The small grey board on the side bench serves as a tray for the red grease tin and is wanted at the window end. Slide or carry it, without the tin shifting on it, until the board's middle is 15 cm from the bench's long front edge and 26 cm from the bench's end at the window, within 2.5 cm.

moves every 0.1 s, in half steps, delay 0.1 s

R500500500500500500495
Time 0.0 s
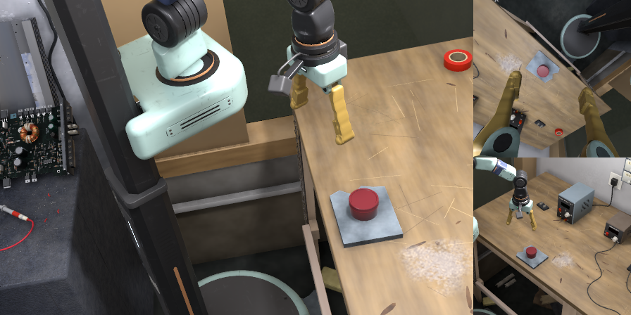C542 R510661441500600500446500584100e474582471

R501502498500496500500
R504508493497492501489
R511520486493484503500
R517532475491474504484
R525546466490466505500
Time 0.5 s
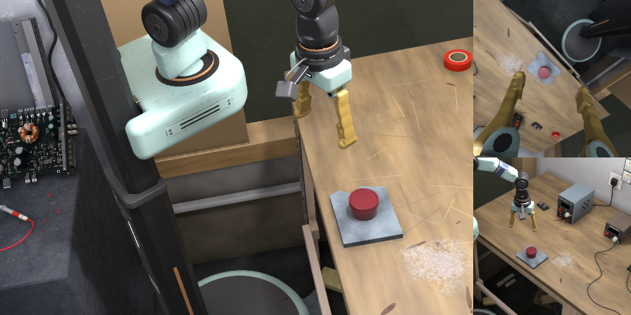C542 R512665438498600496437502578084e477584469

R530554459487462506495
R531560458487462506500
R531564458485462505494
R530566459485462505500
R529566464486462503495
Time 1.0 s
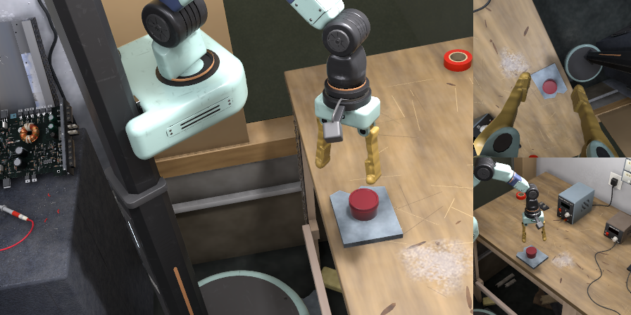C542 R520681427496599484414504552073e488595462

R528568466488462504500
R524570468485462505496
R522572471485462505500
R521574478486462503500
R518570483488462504500
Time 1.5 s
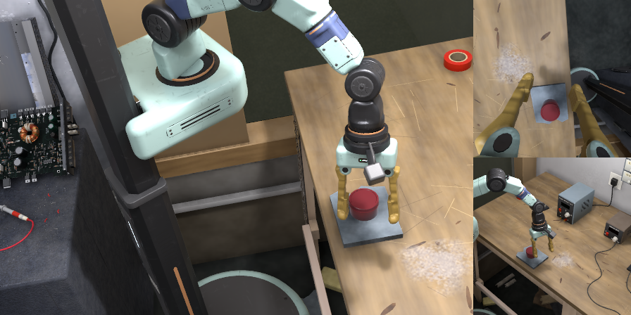C542 R526702419499596471401503516064e496609458

R512562488488464504500
R507552493488468504500
R504540498489472503500
R502526501492480502500
R502516501497488501500
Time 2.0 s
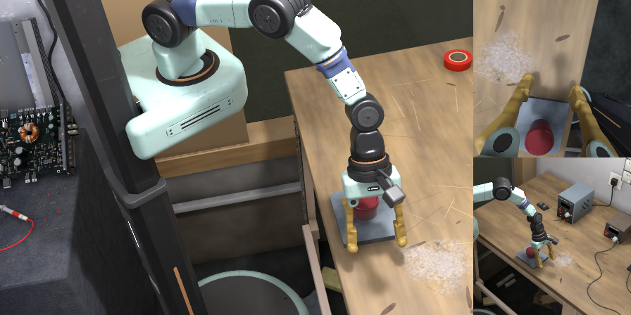C542 R528713418503593463400500492064e499618457

R500508500498494499500
hold
hold
hold
R502504501
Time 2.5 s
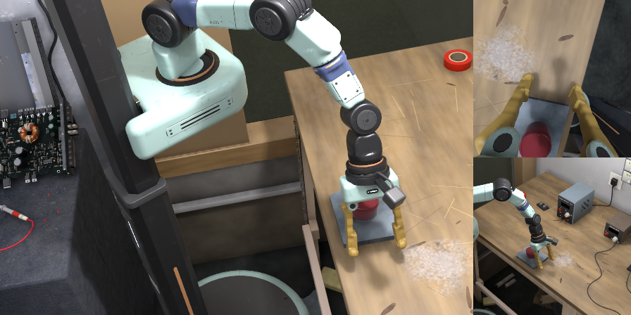C542 R528714418504593463401501490064e499619457

R501512503
R499522509500498500500
R501526514
R500518519
R498508522
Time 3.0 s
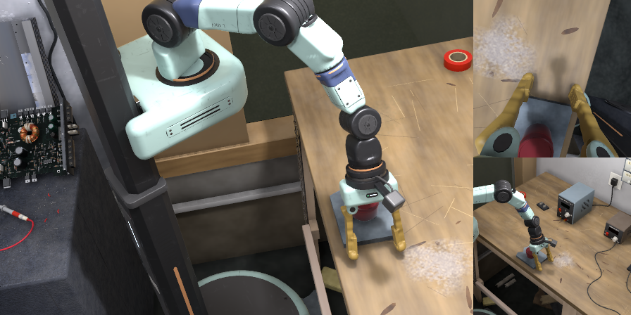C542 R528719421505593463401500489064e501622458

R497502520
R498500518
R498500518
R499500525502502501500
R500500538502504501500
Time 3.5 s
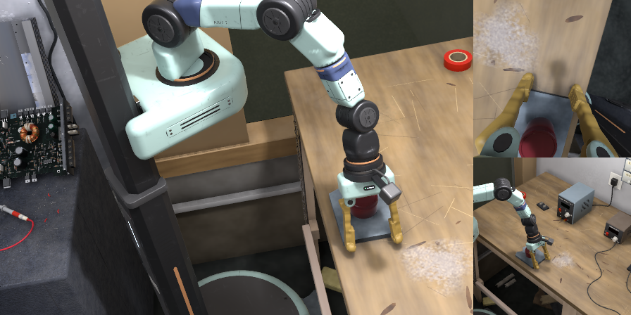C542 R527719426504593463401500489064e502620461

R500500549500506500500
R502500562500506500500
R503502572500506500500
R504502578500506500500
R505500580502506501500
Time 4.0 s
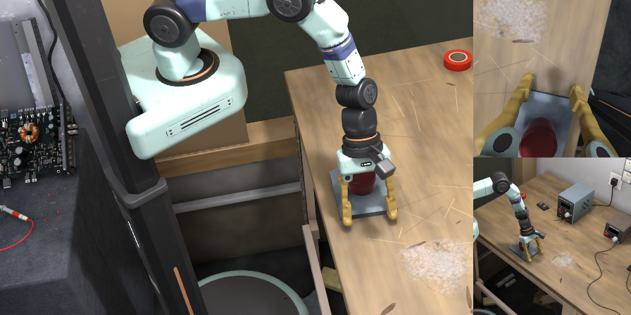C542 R528719445502592462400500495064e506618471

R506500581502506501500
R506502581502506501500
R508502582502506501500
R509500581502506501500
R511500582502506501500
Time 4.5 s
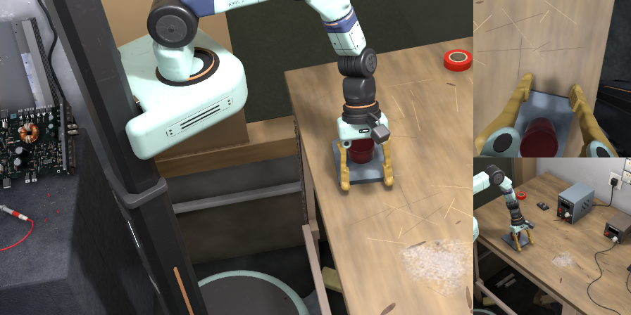C542 R530719466500592462400500501064e508618487

R514502581503506499500
R514502581503506499500
R514502581502506501500
R514500577502504501500
R513500567503504499500
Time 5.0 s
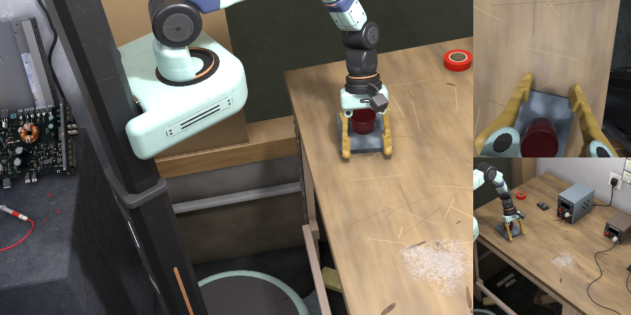C542 R533719485498592462400500505064e507622500

R511500554
R509502543502502501500
R507502530502502501500
R505502519
R502500508
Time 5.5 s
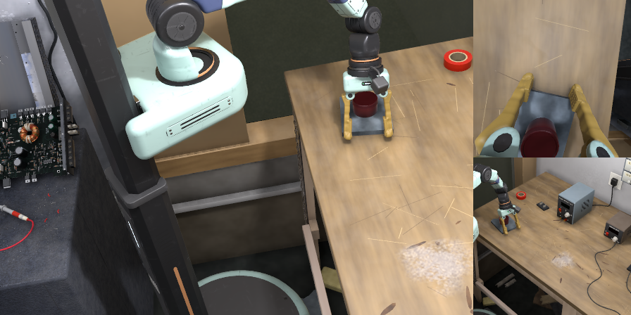C542 R535719495497593462400500507064e506626506

R501500503
hold
hold
R500492488503500499511
R499482478506500499522
R498464468507500500500
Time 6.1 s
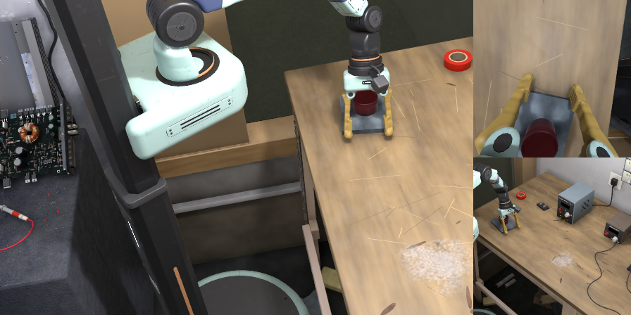C542 R535716493498594465400500507076e506623504

R496448465507500500529
R497436467510500499500
R498434473510500499504
R497436477507500500500
R499442483506500501500
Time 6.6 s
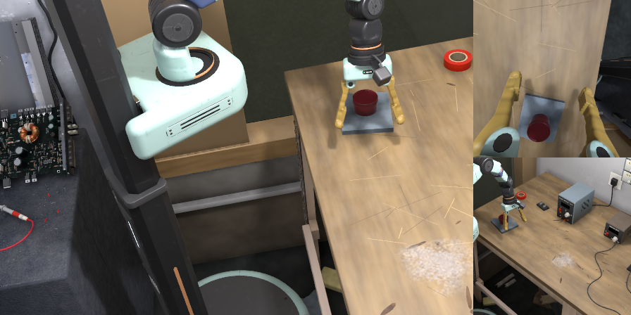C542 R535700485499596473400501507100e503606495

R500458488506500501500
R500476493504500500500
R499490497
hold
hold
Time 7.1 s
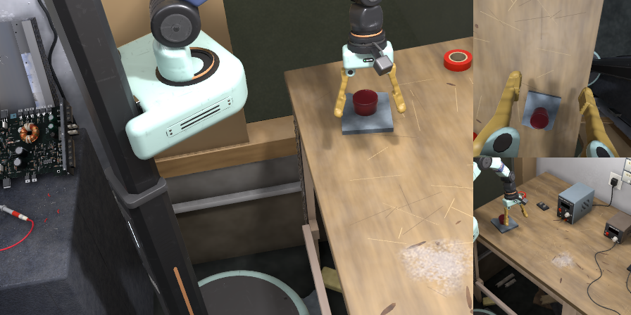C542 R535695484499597476400500507100e500602493

hold
hold
hold
hold
hold
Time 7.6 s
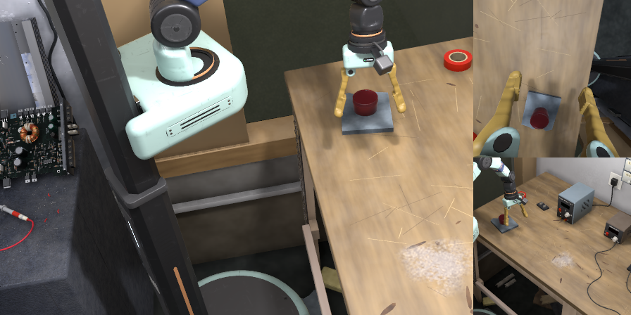C542 R535695484499597476400500507100e500602493

hold
hold
hold
hold
hold
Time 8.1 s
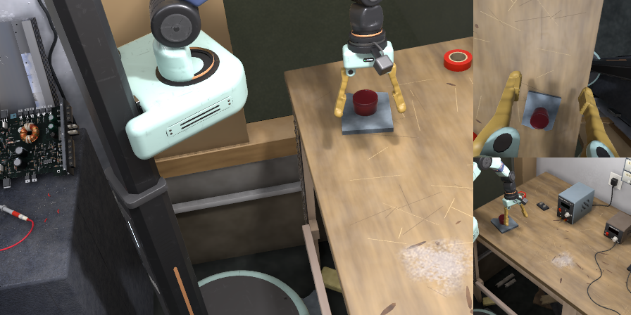C542 R535695484499597476400500507100e500602493

done
